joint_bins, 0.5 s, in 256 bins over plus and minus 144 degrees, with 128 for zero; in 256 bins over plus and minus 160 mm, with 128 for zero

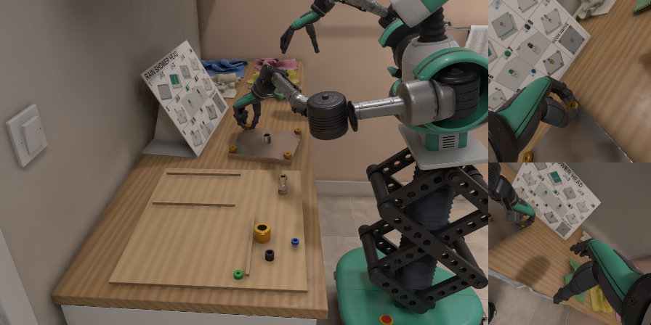R joints 75 99 -35 131 -88 80 -143, 400 -328 239, 0 0 -100, 100 0 0, 96, tips 15 -12 123, 21 106 124, 4 106 125, -13 107 122, -28 104 102. L joints 89 9 -84 79 54 -65 45, 572 -124 35, 0 1 -100, -87 50 1, 16, tips 18 -33 124, 23 -65 125, 6 -63 124, -9 -40 62, -21 -39 56. Torso joints 211. Base. Camera 446 1185 625, 10 -87 -49, -100 -10 -3

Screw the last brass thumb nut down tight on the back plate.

128 128 128 128 128 128 128 255 128 128 128 128 128 128 128 128 128 128 128 128 128 128 128 126 124 135 110 161 127 60 35 131 142 133 129 119 131 128 122 130 128 128 129 128 128 127 128 128 128 128
